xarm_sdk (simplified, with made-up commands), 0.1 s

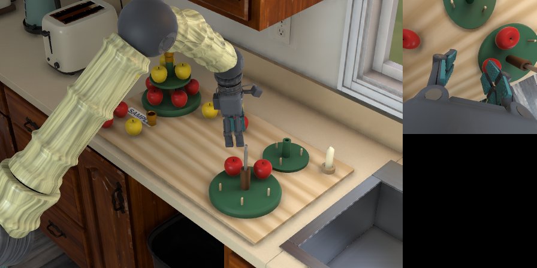R 799 -359 1033, 5 -9 -99, -89 -46 0, 64. Camera -480 -1105 2112, 67 45 -59, 54 -84 -2
arm.set_servo_cartesian([799.4, -359.4, 1032.7, -180.0, -5.8, -62.9])
arm.set_gripper_position(487)

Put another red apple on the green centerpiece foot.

arm.set_servo_cartesian([845.4, -338.0, 1025.4, -180.0, -9.4, -54.9])
